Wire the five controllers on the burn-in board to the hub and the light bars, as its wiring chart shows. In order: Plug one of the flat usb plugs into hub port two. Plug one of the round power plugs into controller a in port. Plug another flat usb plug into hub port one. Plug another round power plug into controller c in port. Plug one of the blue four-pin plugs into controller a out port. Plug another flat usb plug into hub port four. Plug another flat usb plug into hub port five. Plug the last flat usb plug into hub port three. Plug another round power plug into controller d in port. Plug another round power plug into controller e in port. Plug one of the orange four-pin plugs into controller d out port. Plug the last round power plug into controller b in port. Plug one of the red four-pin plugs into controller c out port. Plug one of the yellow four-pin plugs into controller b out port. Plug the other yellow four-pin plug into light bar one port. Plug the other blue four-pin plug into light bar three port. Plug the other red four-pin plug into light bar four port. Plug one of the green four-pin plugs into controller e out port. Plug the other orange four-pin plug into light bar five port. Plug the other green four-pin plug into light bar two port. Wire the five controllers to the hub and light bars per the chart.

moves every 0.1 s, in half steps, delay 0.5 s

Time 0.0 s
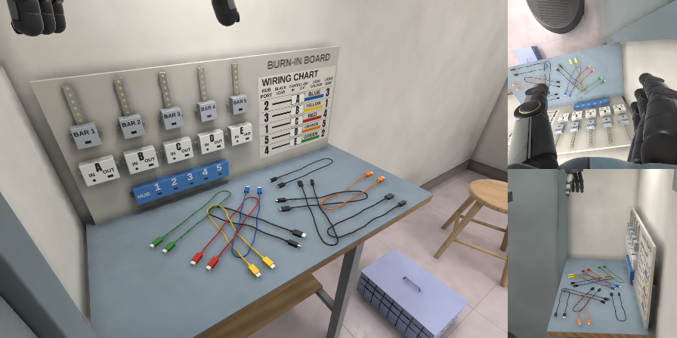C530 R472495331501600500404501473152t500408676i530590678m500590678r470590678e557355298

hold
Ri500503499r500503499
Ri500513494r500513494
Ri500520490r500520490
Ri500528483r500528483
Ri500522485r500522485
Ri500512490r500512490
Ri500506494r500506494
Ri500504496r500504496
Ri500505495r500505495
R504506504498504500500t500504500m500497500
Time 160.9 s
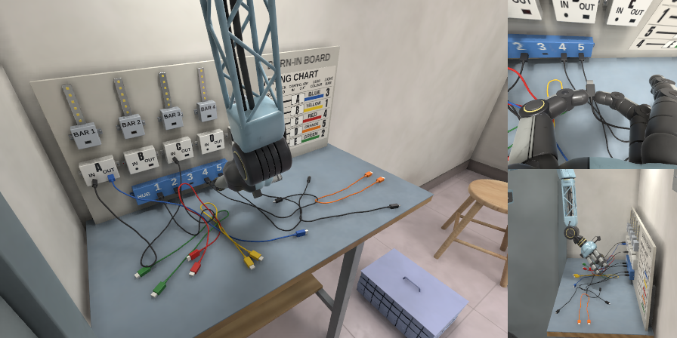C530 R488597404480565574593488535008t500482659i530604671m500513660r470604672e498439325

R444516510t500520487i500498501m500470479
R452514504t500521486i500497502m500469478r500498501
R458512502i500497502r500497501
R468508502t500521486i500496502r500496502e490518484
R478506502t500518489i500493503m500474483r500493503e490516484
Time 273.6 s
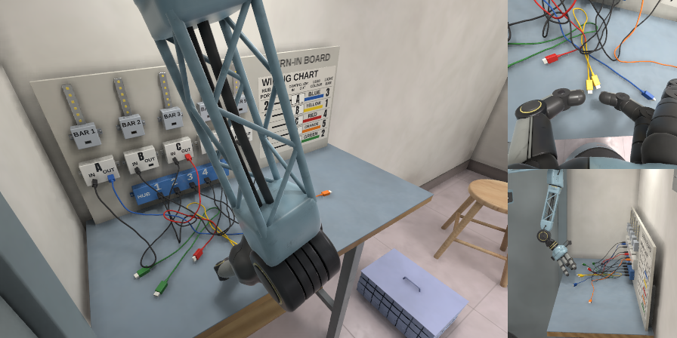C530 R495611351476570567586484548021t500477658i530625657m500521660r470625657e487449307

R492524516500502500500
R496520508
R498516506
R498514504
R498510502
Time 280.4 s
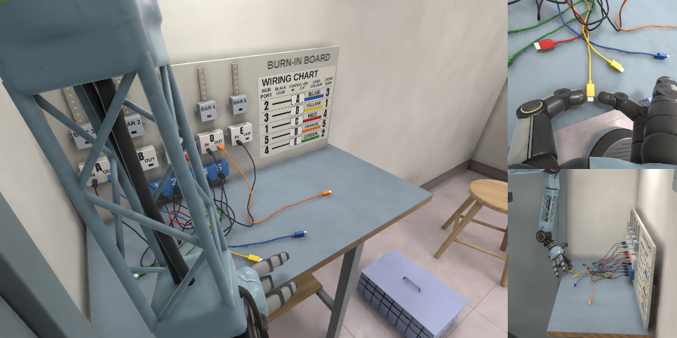C530 R488619336498570571597483519019t500478658i530616665m500520660r470616664e481456293

R502426542502562498500
R502426544502564498500
R502426544502564498500
R502426546502564498500
R504430546502562498500
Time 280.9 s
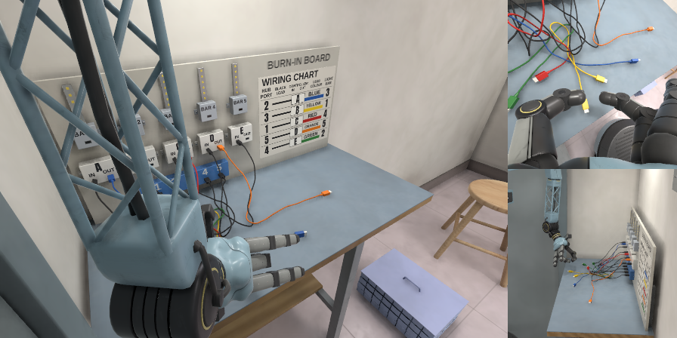C530 R489603341517569570598484491021t500477658i530624658m500521660r470624658e485441297

R502440542502562498500
R502458538502564496500
R502492530500564496500
R502528524500562496500
R502558516502562496500
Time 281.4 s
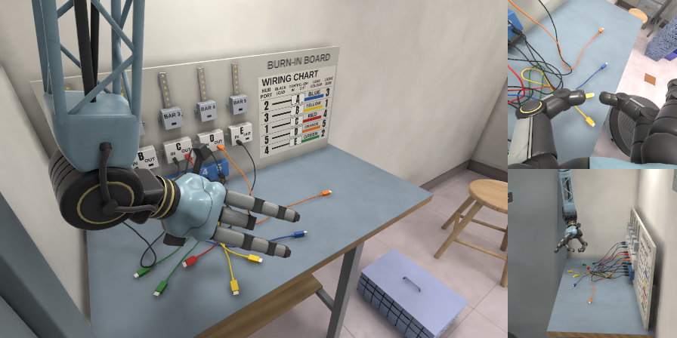C530 R490585351550568554581485444021t500477658i530624657m500521660r470625657e495429314

R502576510502562496500
R502586506500562496500
R502586506500562498500
R504584506500558498500
R504578506500554498500e566624562
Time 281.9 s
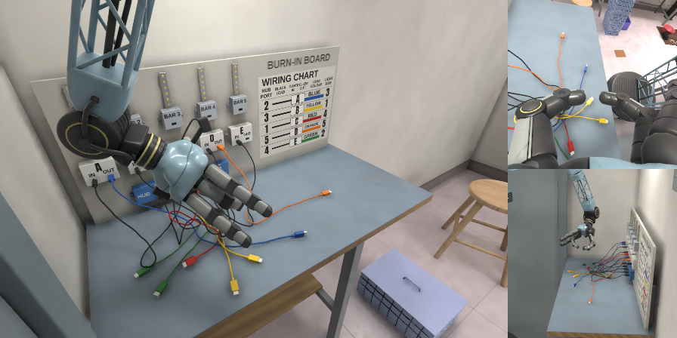C530 R490580360574566514532485407021t500477658i530625657m500521660r470625657e503437330

R506566506500546500500e572608562
R508550508500536500500e558582542
R504530502500522500500e536550522
R500516498500512500500e522526512
hold
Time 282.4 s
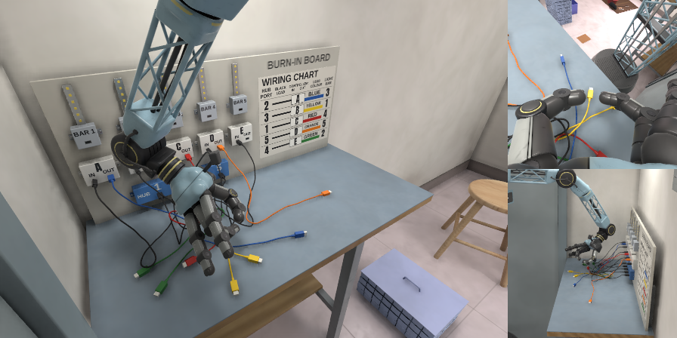C530 R490601360573563473478485404021t500477658i530625657m500521660r470625657e508469342

R502502500
hold
hold
R506510496
R512520492e514514508
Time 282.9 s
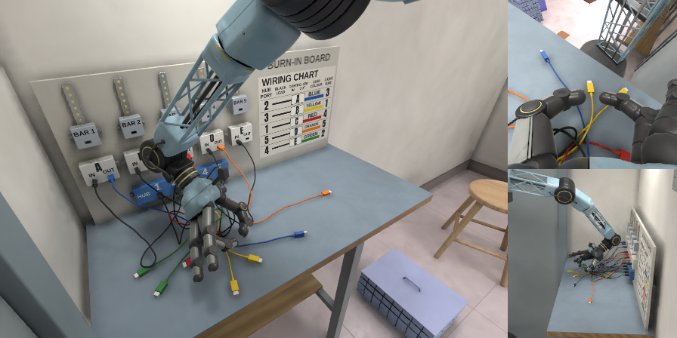C530 R490611360565563457455485412021t500477658i530625657m500521660r470625657e521488352

R518530486500498500500e520522512
R520536484e514522506
R516532486e506518500
R510526492e504516498
R506520496
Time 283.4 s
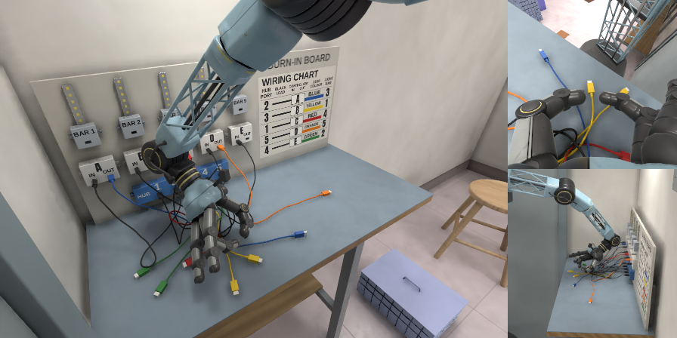C530 R491612360565563457455486412021t500477658i530625657m500521660r470625657e521488352

R502516498
R500508498
R502506498
hold
hold
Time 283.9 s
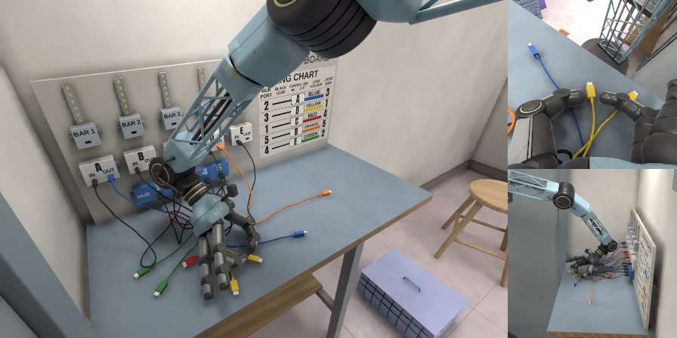C530 R495621357565563457456485411021t500477658i530625657m500521660r470625657e524494353

hold
Rt500503500m500497500
R500502498t500505500m500495500
hold
Rt500499500m500495500
